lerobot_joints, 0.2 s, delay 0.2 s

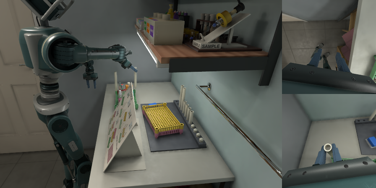R joints 82 -5 -101 64 38 -79 -82, 619 38 217, 70 -22 -67, -30 -95 0, 20. L joints 32 62 -64 118 -125 78 98, 331 270 62, 0 0 -100, 70 -71 0, 46. Torso joints 501. Base. Camera -150 -1090 670, 53 73 -44, 81 -59 0
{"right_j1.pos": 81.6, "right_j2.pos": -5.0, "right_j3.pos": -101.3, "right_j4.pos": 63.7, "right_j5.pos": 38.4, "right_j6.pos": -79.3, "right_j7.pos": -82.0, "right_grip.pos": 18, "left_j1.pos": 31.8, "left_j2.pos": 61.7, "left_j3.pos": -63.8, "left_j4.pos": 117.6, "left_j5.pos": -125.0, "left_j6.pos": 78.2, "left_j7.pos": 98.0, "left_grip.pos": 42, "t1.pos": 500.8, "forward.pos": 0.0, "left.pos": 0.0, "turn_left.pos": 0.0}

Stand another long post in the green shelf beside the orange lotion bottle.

{"right_j1.pos": 81.3, "right_j2.pos": -5.4, "right_j3.pos": -101.2, "right_j4.pos": 64.2, "right_j5.pos": 38.3, "right_j6.pos": -78.2, "right_j7.pos": -82.9, "right_grip.pos": 0, "left_j1.pos": 31.8, "left_j2.pos": 61.7, "left_j3.pos": -63.9, "left_j4.pos": 117.6, "left_j5.pos": -125.1, "left_j6.pos": 78.2, "left_j7.pos": 98.0, "left_grip.pos": 42, "t1.pos": 500.8, "forward.pos": 0.0, "left.pos": 0.0, "turn_left.pos": 0.0}
